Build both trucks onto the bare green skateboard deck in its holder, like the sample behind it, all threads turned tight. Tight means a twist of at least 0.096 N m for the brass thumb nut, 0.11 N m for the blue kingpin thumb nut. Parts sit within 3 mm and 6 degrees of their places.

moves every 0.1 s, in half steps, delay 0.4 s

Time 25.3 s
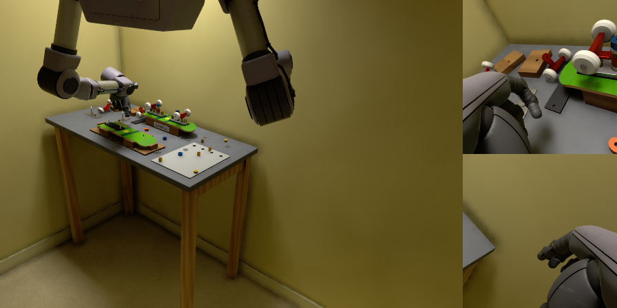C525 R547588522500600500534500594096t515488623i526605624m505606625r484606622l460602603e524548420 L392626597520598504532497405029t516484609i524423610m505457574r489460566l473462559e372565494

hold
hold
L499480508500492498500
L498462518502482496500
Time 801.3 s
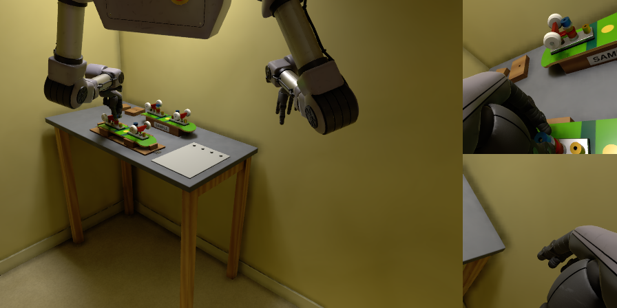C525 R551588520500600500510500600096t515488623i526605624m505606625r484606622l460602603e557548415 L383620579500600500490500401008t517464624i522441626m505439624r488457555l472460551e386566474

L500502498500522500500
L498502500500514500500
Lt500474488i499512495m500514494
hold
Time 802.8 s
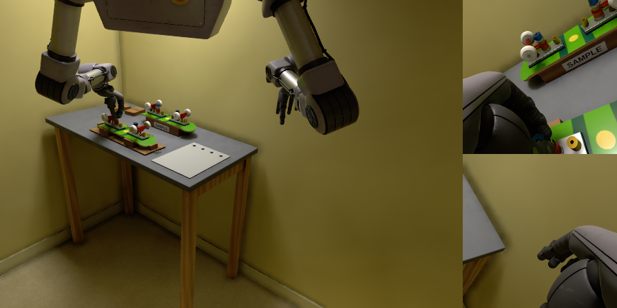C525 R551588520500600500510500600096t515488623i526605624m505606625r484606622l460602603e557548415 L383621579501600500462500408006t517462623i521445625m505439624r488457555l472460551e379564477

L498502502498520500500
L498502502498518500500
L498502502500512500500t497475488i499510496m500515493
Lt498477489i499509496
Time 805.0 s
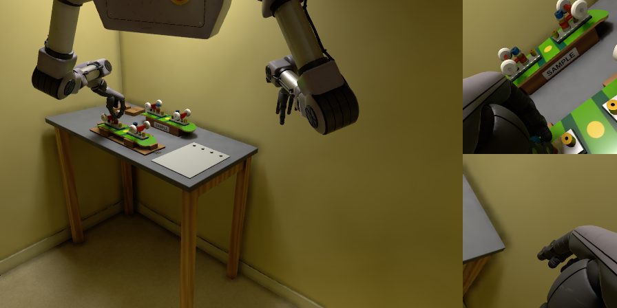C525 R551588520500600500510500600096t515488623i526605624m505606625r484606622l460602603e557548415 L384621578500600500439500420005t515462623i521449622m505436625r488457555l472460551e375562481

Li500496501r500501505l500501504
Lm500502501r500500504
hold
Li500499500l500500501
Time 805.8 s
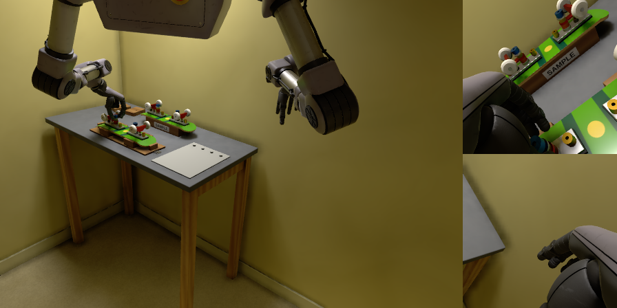C525 R551588520500600500510500600096t515488623i526605624m505606625r484606622l460602603e557548415 L384621578500600500439500420023t514472624i522434625m505434626r489460566l473462559e375562481

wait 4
L498500502t500499500i500502500m500501499
L495500503500492500500t500498500i500501500m500502499
L495498505500458500500t501489498i500505499m500506498r500500498l500500498
L497498504500420500500t500499500i500501500m500500501r500500501l500501500
L502498502500398500500t500495499i500503499m500502499r500499500l500500499
L502498502500396500500t499504502i500498501m500499501r500500501l500500501
L502496502502434502500t499503501m500499500
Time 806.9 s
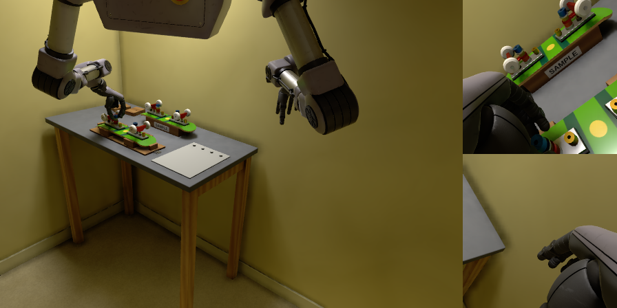C525 R551588520500600500510500600096t515488623i526605624m505606625r484606622l460602603e557548415 L383621579500600500443500418021t515472624i522435625m505436625r489460566l473462559e375562481

L502498500502472502500
Lt500501500
hold
Lt500498500i500503500m500502500
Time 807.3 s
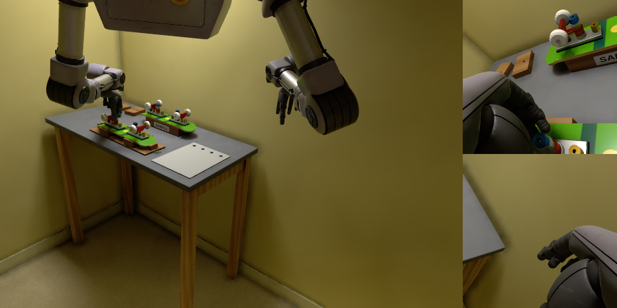C525 R551588520500600500510500600096t515488623i526605624m505606625r484606622l460602603e557548415 L383620579501600500509500400019t515470624i522436625m505435625r489460566l473462559e390567475

Lt500495500i499506500m500505500
L500502500t500495500i499506500
Lt500495500i499506500m500499500
Lt500501500i499507499
Lt501497499i500503499m500504499
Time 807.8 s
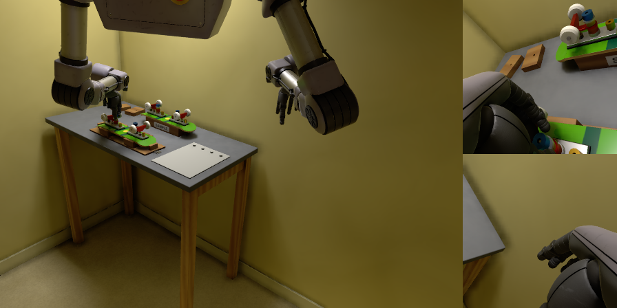C525 R551588520500600500510500600096t515488623i526605624m505606625r484606622l460602603e557548415 L383620579500600500511500401018t515470624i522437626m505436625r489460566l473462559e391567474

Lt501492497i500504498m500507498r500500497l500500498
Lt501491497
Lt501490497i500505498r500500497l500500497
Lm500506498r500500497
Lr500500497l500500498
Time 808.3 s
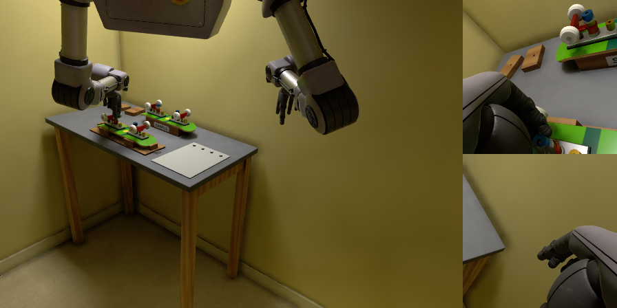C525 R551588520500600500510500600096t515488623i526605624m505606625r484606622l460602603e557548415 L383620580500600500511500401013t515467624i521442626m505436626r489460566l473462559e391567474

Lr500500497l500500498
hold
Lr500499497l500499498
hold
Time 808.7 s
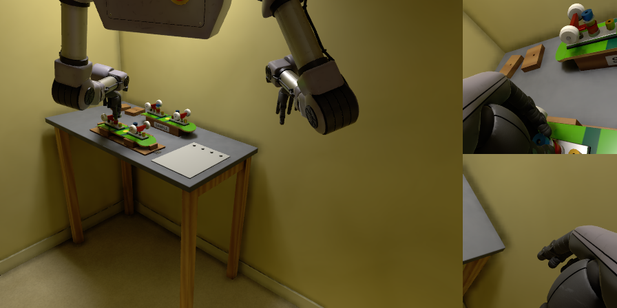C525 R551588520500600500510500600096t515488623i526605624m505606625r484606622l460602603e557548415 L383620580500600500511500401010t515465624i521442625m505437626r489460562l473462556e391567474

Lr500499498l500499498
hold
Lt500491498r500499499l500499498
Lt500493498i500503499m500505498
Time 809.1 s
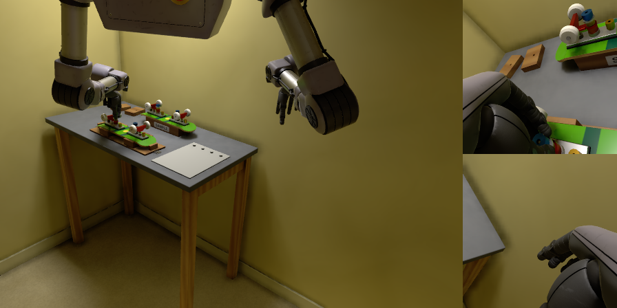C525 R551588520500600500510500600096t515488623i526605624m505606625r484606622l460602603e557548415 L383620580500600500511500401010t515465624i521442625m505438626r488459558l473462554e391567474

Lt500498499i500501499m500502499l500500501
L498500500500498500500t501500500i500499500m500499500r500501501
L496500499t500501500
L494498499500500500500i500499500m500499500
Lt500501500m500499500
L496498499t500503500i500498500m500497500
Li500498500m500498500
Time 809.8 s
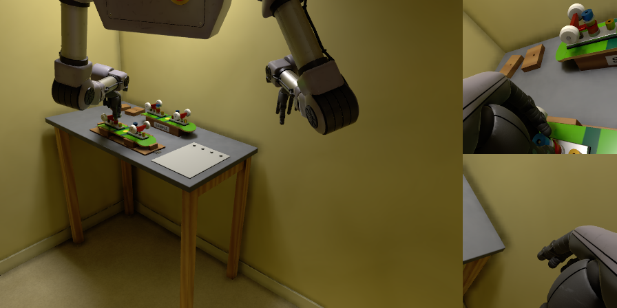C525 R551588520500600500510500600096t515488623i526605624m505606625r484606622l460602603e557548415 L383620580500600500512500401012t515466624i521441625m505437626r488458556l473461552e391567474

Lt500501500m500500499
Lt500498500i500501499m500503499r500501509l500501507
Lt500495500i500501500m500505500
Ll500501505
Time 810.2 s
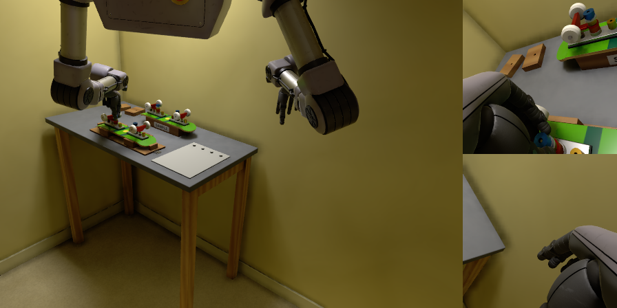C525 R551588520500600500510500600096t515488623i526605624m505606625r484606622l460602603e557548415 L382620579500600500512500401016t515468624i522439626m505435626r488459557l473461553e390567474

Lt500496500m500505500
Lt500501500m500503500
Lt500495499i500504499m500502499r500500499l500500499
Lt501489497i499506498m500504498r500500497l500500497
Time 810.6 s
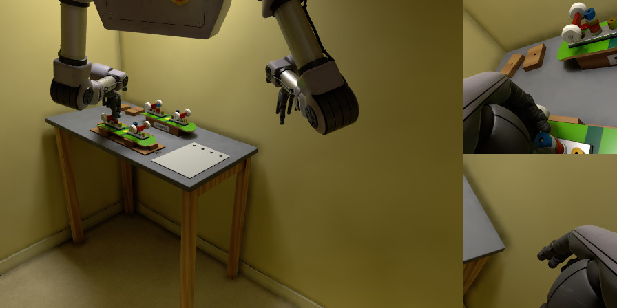C525 R551588520500600500510500600096t515488623i526605624m505606625r484606622l460602603e557548415 L382620579500600500512500401015t515467624i522438625m505437625r489460564l473462558e390567474

hold
Lt501489497i499506499m500505498r500500497l500500497
Lr500500497
Li499506498r500500497l500500498
L500502500r500500497l500500498
Lt502489496m500506498r500499497l500499498
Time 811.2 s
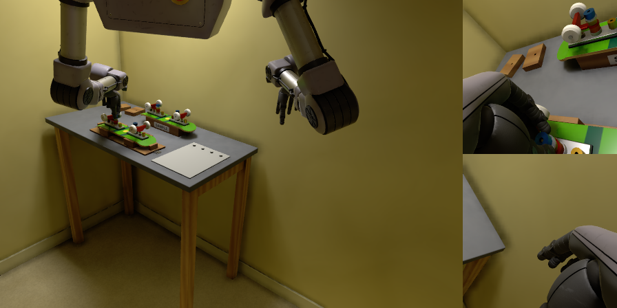C525 R551588520500600500510500600096t515488623i526605624m505606625r484606622l460602603e557548415 L382620579500600500512500401011t515465624i522439625m505439625r489460563l473462557e390567474

Lt502488496r500499497l500499498
Li499506498l500499498
Lr500499498l500499498
Lt502487496
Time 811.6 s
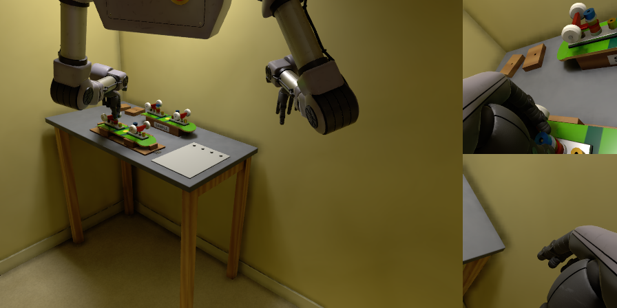C525 R551588520500600500510500600096t515488623i526605624m505606625r484606622l460602603e557548415 L382620579500600500512500401011t515465625i522440625m505440625r489460559l473462554e390567474

L500500500t502484495i499508498m500507497r500498499l500499499
L500500502t503476490i499513496m500511495r500499500l500499500
L499498504t504472487i499515494m500513493
Lt504471487i499515494m500514493
L499498504500500502500t504470486i499516494m500514493
Li499515494
L500500502t505469486
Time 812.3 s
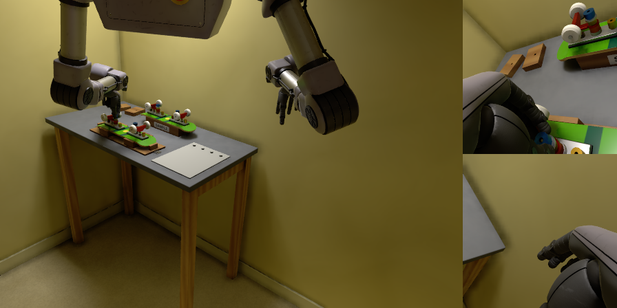C525 R551588520500600500510500600096t515488623i526605624m505606625r484606622l460602603e557548415 L382620579500600500512500401009t515465624i522440625m505440625r488457556l472460551e390567474

Ll500500499
L500502502
hold
L500502502500502500500
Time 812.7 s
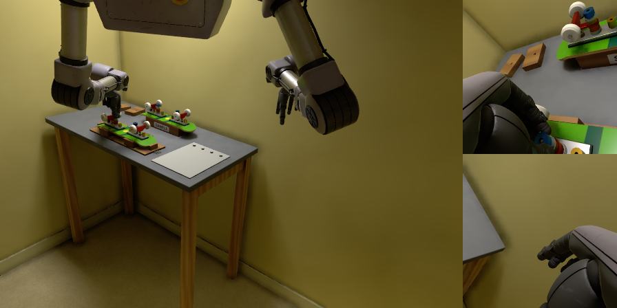C525 R551588520500600500510500600096t515488623i526605624m505606625r484606622l460602603e557548415 L382620579499600500512500401009t514465624i522441625m505441625r488457556l472460551e391567475

L500500502500510500500
L500500502500518500500
L500502502500522500500
L500502502500524500500
L502502502500524498500
L502502502500524498500
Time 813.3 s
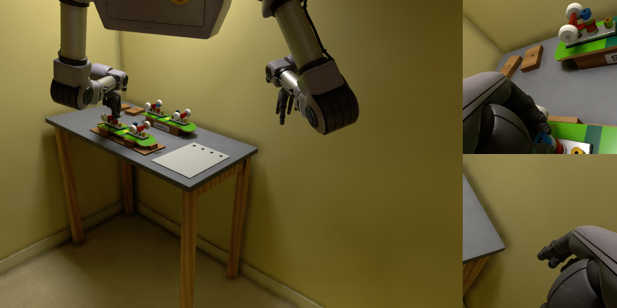C525 R551588520500600500510500600096t515488623i526605624m505606625r484606622l460602603e557548415 L382620579499600500507500400009t515465624i522441625m505441625r488457556l472460550e390567475

L502502502500522500500m500511495
L502502500500524500500
L502502500500524500500
L502502500500524498500t500470486
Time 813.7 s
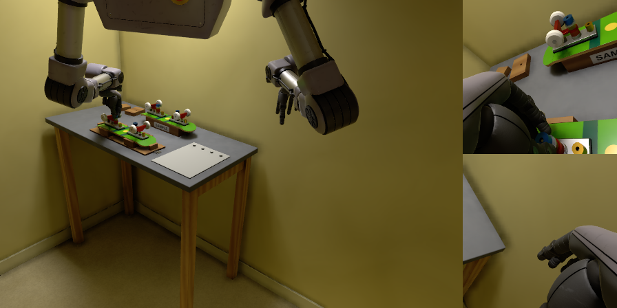C525 R551588520500600500510500600096t515488623i526605624m505606625r484606622l460602603e557548415 L382620580500600500491500400008t517465624i522441625m505442624r488457556l472460550e386566475

L502502500500524498500
L504502501500522500500
L504502501500516500500
Lt497470486i499517493
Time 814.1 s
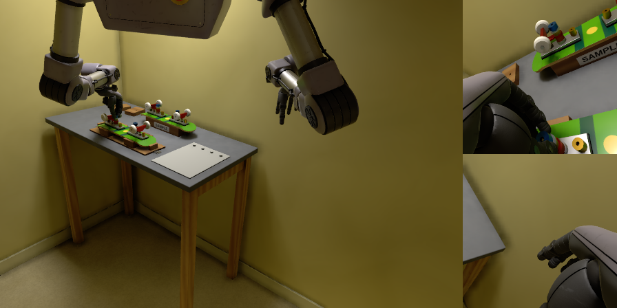C525 R551588520500600500510500600096t515488623i526605624m505606625r484606622l460602603e557548415 L382620580499600500475499403008t519464624i522440625m505443624r488457556l472460550e382565476

hold
hold
L502500500500500500500t495471486
hold
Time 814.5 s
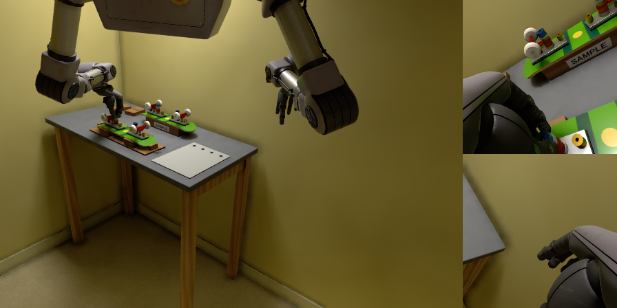C525 R551588520500600500510500600096t515488623i526605624m505606625r484606622l460602603e557548415 L382620580499600500464500407007t520464624i522439625m505443624r488457556l472460550e379564478

hold
hold
L500500500500500500500
hold
Lt495471486
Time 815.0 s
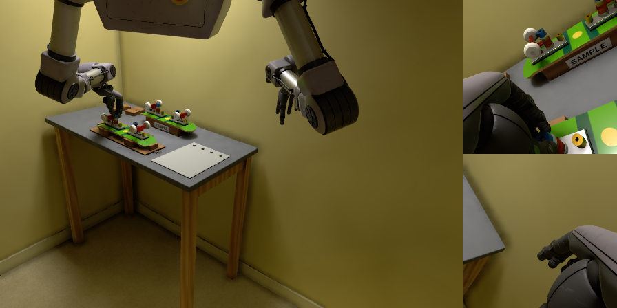C525 R551588520500600500510500600096t515488623i526605624m505606625r484606622l460602603e557548415 L382620579499600500464499407008t519464624i522439625m505443624r488457556l472460550e379564478

hold
Lt496479492i499513496m500507497
Lt499494498i500504499m500503499
Lt501500500i500499500m500501500
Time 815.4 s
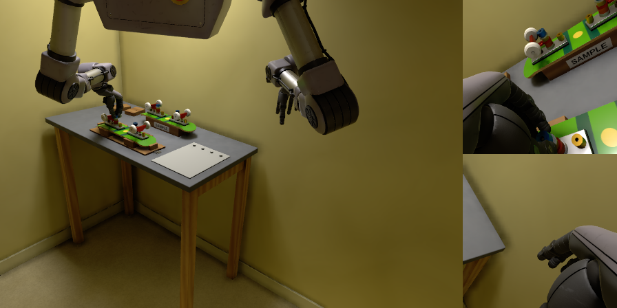C525 R551588520500600500510500600096t515488623i526605624m505606625r484606622l460602603e557548415 L382620579499600500465500406008t518463624i522439625m505443625r488457556l472460550e379564477

Lt501500500m500500499
Lt500500499m500499500
Li500499500m500499500
Lt499503500i500497500m500496500
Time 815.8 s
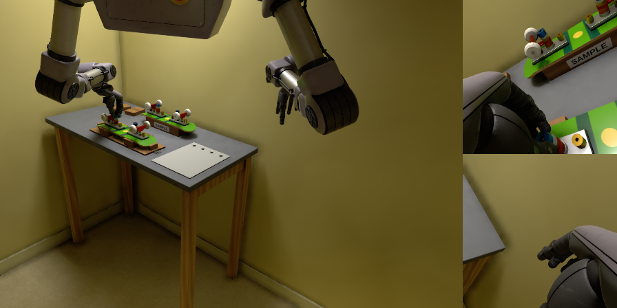C525 R551588520500600500510500600096t515488623i526605624m505606625r484606622l460602603e557548415 L382620579499600500465500406010t518465624i522438626m505442625r488457556l472460550e379564477

Lt498506500i501495500m500493500r500501503l500501503
Lt497507500m500493500r500501505l501502505
Lt497503500i500499499m500497500r500501505l501502506
Li500502499r500501505l500501505
Li500502500m500500501r500501505l500500504
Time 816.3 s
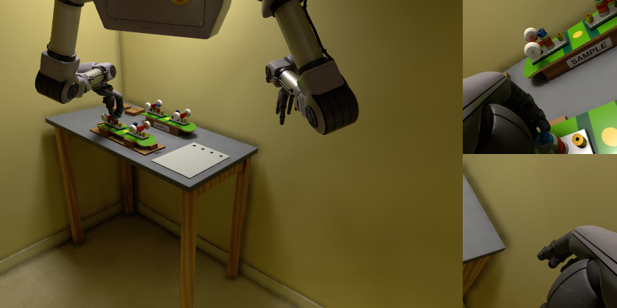C525 R551588520500600500510500600096t515488623i526605624m505606625r484606622l460602603e557548415 L381620579499600500464500407014t519467624i522436626m505440625r488457556l472460550e379564478

Lr500501504l500500502
hold
hold
L502484500500502500500
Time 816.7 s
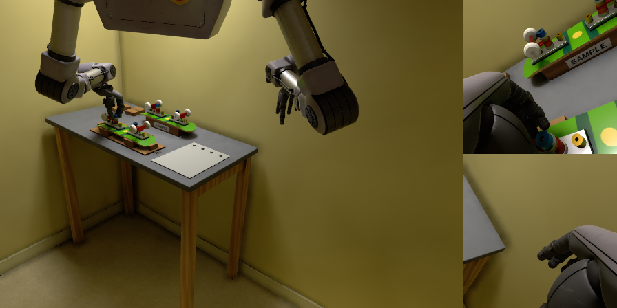C525 R551588520500600500510500600096t515488623i526605624m505606625r484606622l460602603e557548415 L382620579499600500464500407023t515472624i522434625m505435625r489459563l473462558e379564478

L504464501
L502438498l500500501
L499420492
L497404467
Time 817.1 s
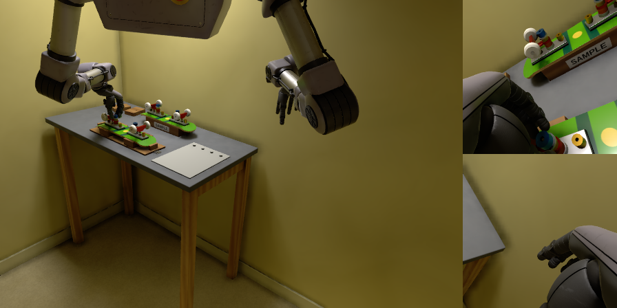C525 R551588520500600500510500600096t515488623i526605624m505606625r484606622l460602603e557548415 L382620579499600500464500407022t515472624i522434625m505435626r489460566l473462559e379564478

L497402443
L499426429
L498458437
L501484460
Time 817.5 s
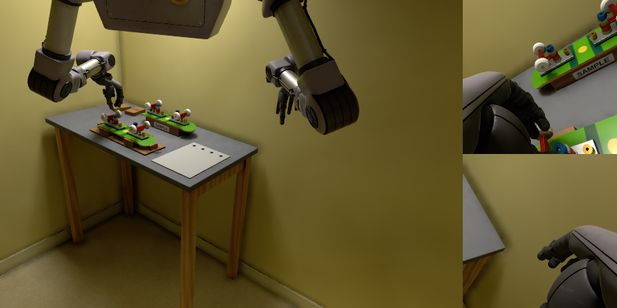C525 R551588520500600500510500600096t515488623i526605624m505606625r484606622l460602603e557548415 L382607578499600500463500407022t515472624i522434625m505435626r489460566l473462560e375562476

hold
hold
hold
hold
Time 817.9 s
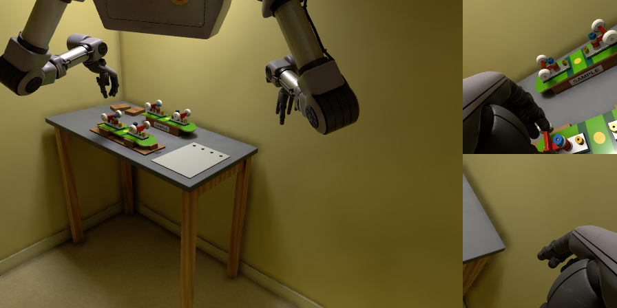C525 R551588520500600500510500600096t515488623i526605624m505606625r484606622l460602603e557548415 L381593565499600500463500407022t515472624i522434625m505435626r489460566l473462560e361555465

hold
hold
hold
L500500500500500498500
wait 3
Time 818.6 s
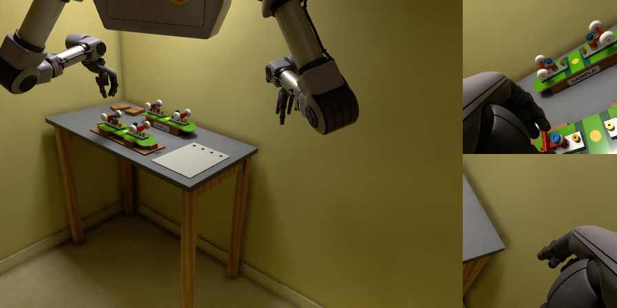C525 R551588520500600500510500600096t515488623i526605624m505606625r484606622l460602603e557548415 L382593565499600500463500407022t515472624i522434625m505435626r489460566l473462560e359554463

hold
hold
hold
hold
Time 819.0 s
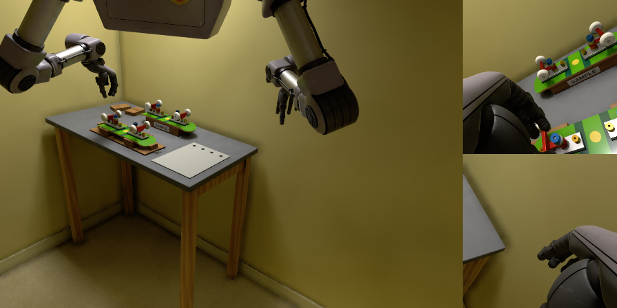C525 R551588520500600500510500600096t515488623i526605624m505606625r484606622l460602603e557548415 L382593565500600500463500407022t515472624i522434625m505435626r489460566l473462560e358554463

hold
hold
hold
hold
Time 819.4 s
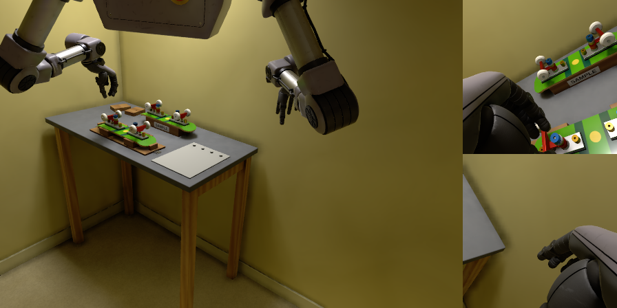C525 R551588520500600500510500600096t515488623i526605624m505606625r484606622l460602603e557548415 L382593565500600500463500407022t515472624i522434625m505435626r489460566l473462560e358554463

done
